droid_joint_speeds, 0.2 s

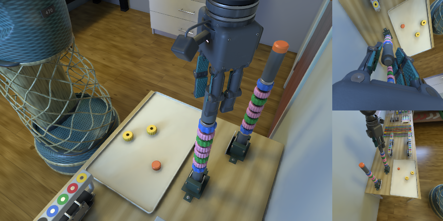R joints 129 20 37 66 139 78 156, 925 -224 374, 0 0 -100, -72 69 0, 37. Torso joints 566. Camera 995 -513 663, -33 57 -75, 87 49 -2

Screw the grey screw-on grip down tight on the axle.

[-0.03, 0.04, 0.09, 0.00, -0.08, 0.04, -0.44, 0.67, 0.000]
